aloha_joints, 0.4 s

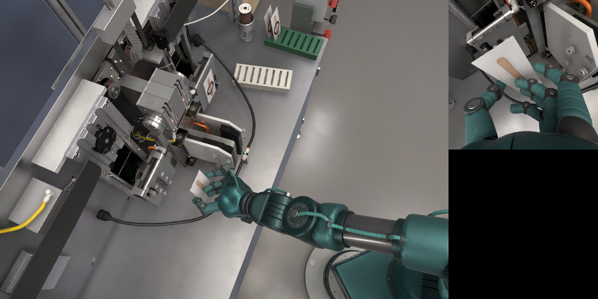R joints -50 16 119 6 -8 121, 461 467 164, 60 54 -59, 41 -84 -35, 21, tips 0 -42 144, 35 25 147, 12 -7 135, -12 1 141, -35 -17 119. Camera 227 425 1035, 35 -4 -94, -37 -92 -10
[-0.870, 0.273, 2.075, 0.108, -0.136, 2.119, 0.17, 0.000, -0.042, 0.144, 0.035, 0.025, 0.147, 0.012, -0.007, 0.135, -0.012, 0.001, 0.141, -0.035, -0.017, 0.119]

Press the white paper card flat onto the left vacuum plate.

[-0.909, 0.411, 2.019, 0.151, -0.278, 2.162, 0.17, 0.000, -0.042, 0.144, 0.035, 0.025, 0.147, 0.012, -0.007, 0.135, -0.012, 0.001, 0.141, -0.035, -0.017, 0.119]
